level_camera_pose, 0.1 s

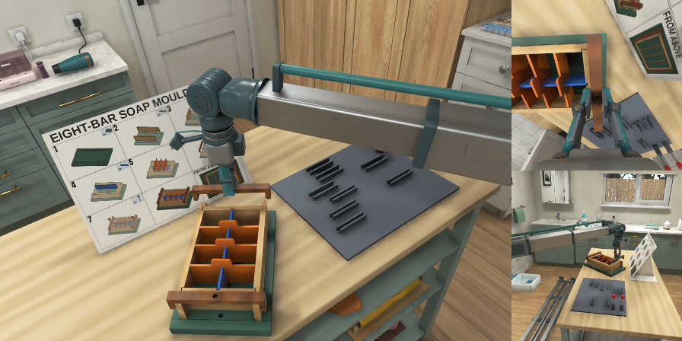R -113 526 602, 0 100 0, 7 0 100, 17. Base. Camera 657, -6 63 77, 99 10 0
R472632401500600500507500600017 B500500500

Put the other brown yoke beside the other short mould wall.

R472632400500600500507500600000
